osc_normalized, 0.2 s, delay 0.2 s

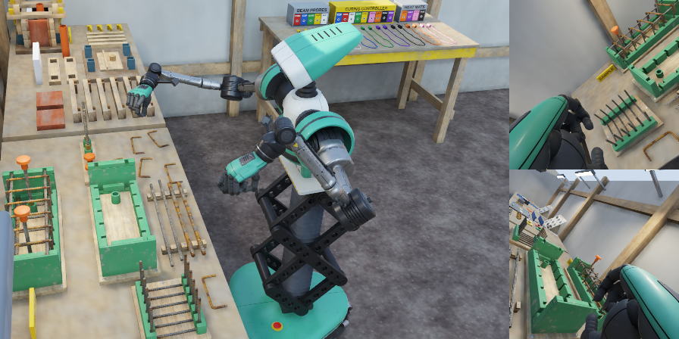R 577 -302 240, 26 51 -82, 37 74 57, 9, tips 18 30 106, 18 64 108, 6 43 74, -10 40 66, -21 39 60. L 379 463 410, 0 1 -100, -100 0 0, 15, tips 17 -25 106, 17 -68 108, 6 -44 74, -10 -40 66, -21 -39 59. Base. Camera 696 1618 1284, -25 -80 -55, -97 25 7

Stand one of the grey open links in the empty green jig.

[0.000, 0.000, 0.000, 0.000, 0.000, 0.000, 0.81, 0.000, 0.000, 0.000, 0.000, 0.000, 0.000, 0.000, 0.000, 0.000, 0.000, 0.000, 0.000, 0.000, 0.000, 0.000, 0.101, -0.061, -0.041, 0.018, -0.024, 0.013, 0.67, 0.000, 0.000, 0.000, 0.000, 0.000, 0.000, 0.000, 0.000, 0.000, 0.000, 0.000, 0.000, 0.000, 0.000, 0.000, 0.000, 0.000, 0.000]
